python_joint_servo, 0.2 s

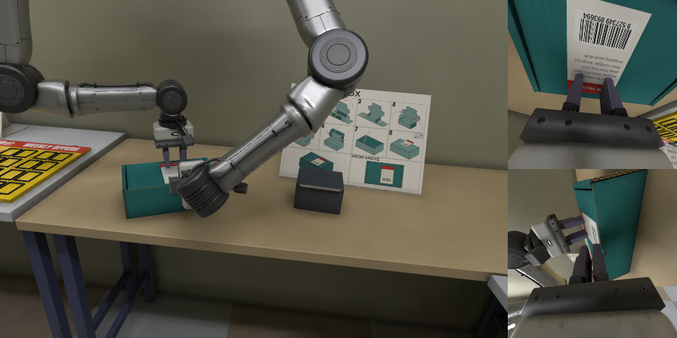R joints -39 23 -72 79 -117 -75 35, -74 -79 106, 92 21 -33, -32 -7 -95, 7. L joints -5 12 -81 104 -5 -91 94, 63 -38 93, 2 1 -100, -22 97 0, 30. Torso joints 605. Base. Camera -771 -123 457, 90 -14 -42, -13 -99 5
right.servo_j([-0.682, 0.402, -1.264, 1.372, -2.048, -1.309, 0.616])
right.gripper.move(0.007)
left.servo_j([-0.085, 0.212, -1.420, 1.812, -0.079, -1.591, 1.648])
left.gripper.move(0.030)
torso.move(0.605)
base.move(0.000, 0.000, 0.000)

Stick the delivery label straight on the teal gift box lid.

right.servo_j([-0.756, 0.540, -1.227, 1.566, -1.929, -1.213, 0.537])
right.gripper.move(0.047)
left.servo_j([-0.118, 0.209, -1.440, 1.839, -0.112, -1.618, 1.662])
